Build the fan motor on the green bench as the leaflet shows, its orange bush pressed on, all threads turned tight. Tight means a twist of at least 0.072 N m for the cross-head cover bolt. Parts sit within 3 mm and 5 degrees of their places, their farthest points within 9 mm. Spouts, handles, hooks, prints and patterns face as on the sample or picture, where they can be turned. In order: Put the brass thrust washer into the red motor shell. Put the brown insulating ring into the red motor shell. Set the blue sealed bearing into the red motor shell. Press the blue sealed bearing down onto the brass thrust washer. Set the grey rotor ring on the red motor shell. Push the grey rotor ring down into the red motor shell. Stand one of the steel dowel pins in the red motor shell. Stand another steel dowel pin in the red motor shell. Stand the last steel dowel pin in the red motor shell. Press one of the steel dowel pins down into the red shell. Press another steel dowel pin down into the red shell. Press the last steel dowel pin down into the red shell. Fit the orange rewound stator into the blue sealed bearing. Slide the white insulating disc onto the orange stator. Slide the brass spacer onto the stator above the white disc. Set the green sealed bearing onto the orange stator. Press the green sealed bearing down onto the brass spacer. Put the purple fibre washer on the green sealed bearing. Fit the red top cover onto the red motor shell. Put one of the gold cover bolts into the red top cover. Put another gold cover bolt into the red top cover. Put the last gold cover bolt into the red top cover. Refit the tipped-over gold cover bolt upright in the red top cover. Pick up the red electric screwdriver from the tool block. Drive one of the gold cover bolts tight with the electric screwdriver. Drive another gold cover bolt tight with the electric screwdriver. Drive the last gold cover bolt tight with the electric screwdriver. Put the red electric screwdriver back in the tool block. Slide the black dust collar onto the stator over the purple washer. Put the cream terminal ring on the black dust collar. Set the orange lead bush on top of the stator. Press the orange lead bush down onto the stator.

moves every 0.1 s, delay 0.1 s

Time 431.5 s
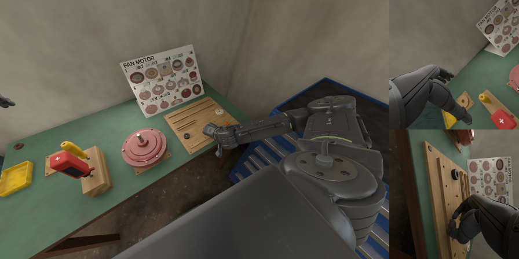C553 R520638343527586543415500552000t515530591i515547592m506536556r492535550l482534545e596566309 L387554297500600500545500411081t513510603i518411604m503410605r489410602l476412586e380517203

R502496502484500510500
R502496502483500511500
R502495502482500511500
R502495502482500511500
R502495503482500511500
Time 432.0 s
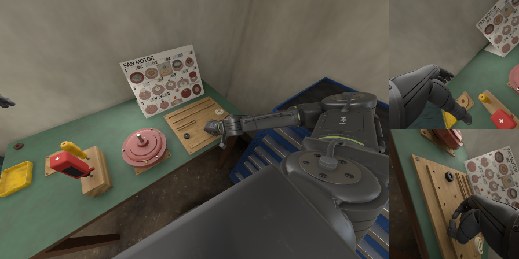C553 R520637344512598518415501552000t515530591i515547592m506536556r492535550l482534545e599561307 L387554297500600500545500411081t513510603i518411604m503410605r489410602l476412586e380517203

R502495503482500512500
R502495503483500511500
R501496502488501508500
hold
hold
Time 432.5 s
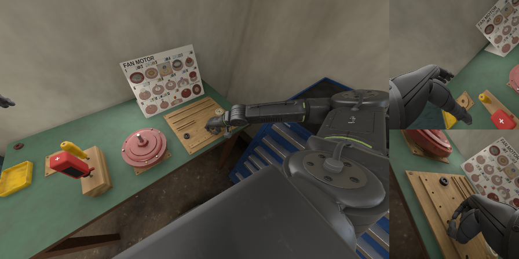C553 R520636344501600501415500552000t515530591i515547592m506536556r492535550l482534545e601559305 L387554297500600500545500411081t513510603i518411604m503410605r489410602l476412586e380517203

R500499499499500501500
hold
hold
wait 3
Rt500504498
hold
